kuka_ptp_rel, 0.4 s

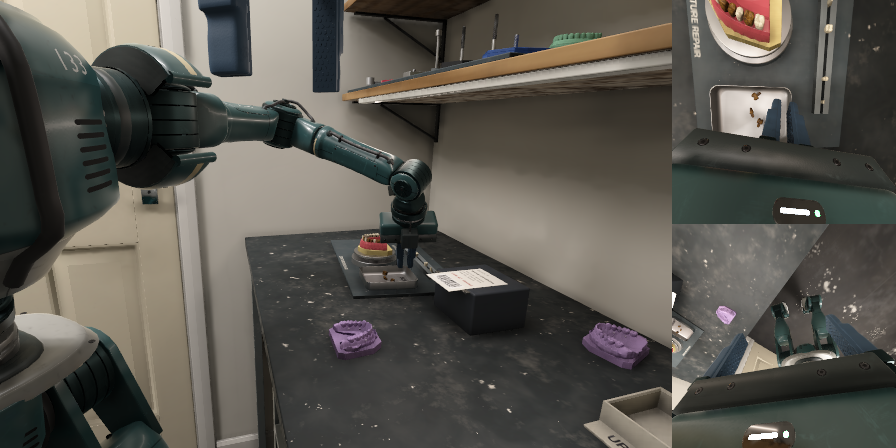R joints 128 7 -89 86 -52 97 -98, 349 46 374, 0 0 -100, 0 -100 0, 110. L joints 90 93 -109 100 63 -82 123, 316 608 50, -9 41 -91, 94 33 5, 10. Torso joints 384. Base. Camera 482 -192 340, -37 90 -25, 92 38 1

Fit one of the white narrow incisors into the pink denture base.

R: PTP_REL {A1 0.04, A2 0.02, A3 0.03, A4 0.07, A5 0.02, A6 -0.01, A7 0.06}
L: PTP_REL {A1 -1.06, A2 -7.41, A3 0.89, A4 -13.86, A5 2.09, A6 2.47, A7 3.79}
